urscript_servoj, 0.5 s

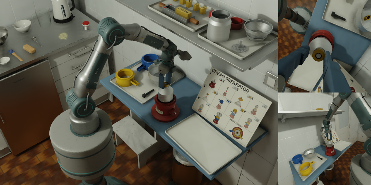R joints -1 26 103 1 51 72, 566 16 239, 1 1 -100, 94 33 1, 45. Torso joints 268. Base. Camera -201 -1200 1449, 32 67 -67, 89 -46 -4
servoj([-0.0256, 0.4522, 1.7915, 0.0097, 0.8885, 1.2520])
rq_move(128)
set_torso([0.268])
set_base([0.000, 0.000, 0.0000])

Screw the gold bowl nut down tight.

servoj([-0.0498, 0.4340, 1.7684, 0.0051, 0.9193, 1.2410])
set_base([0.000, 0.000, -0.0001])
